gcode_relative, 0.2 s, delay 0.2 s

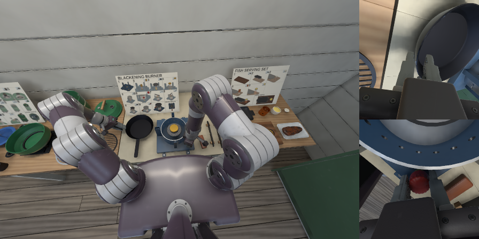R 270 -97 62, 0 0 -100, 87 -50 -1, 34. L 425 351 65, 7 -47 -88, 13 -87 47, 19. Base. Camera 10 -5 805, 51 -5 -86, -10 -100 0

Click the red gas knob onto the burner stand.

T1 G91 G1 X-0.1 Y0.1 Z-1.7 A0.0 B0.0 C0.0 S0.0
